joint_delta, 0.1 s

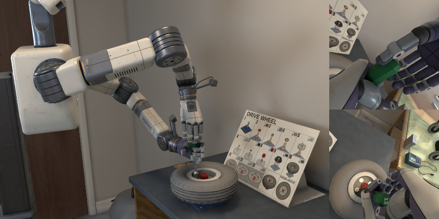R joints 106 13 -121 88 102 -80 162, 543 -59 1107, 3 34 -94, -7 -94 -34, 39, tips 16 20 124, 21 74 125, 4 74 125, -13 74 122, -28 76 109. L joints 64 21 -111 77 61 31 99, 524 -119 1054, -30 -95 -1, -95 30 6, 18, tips 19 -8 125, 21 -41 70, 6 -40 70, -10 -35 61, -21 -38 54. Torso joints 879. Base. Camera 85 -1429 1562, 24 94 -24, 96 -26 -6

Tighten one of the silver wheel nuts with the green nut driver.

R501499500501500500502499t499501500i500500500m500501500r500499500l500500500 L553481428471437554603498t503499501i500502496m499500489r502495498l501501501 B500500500
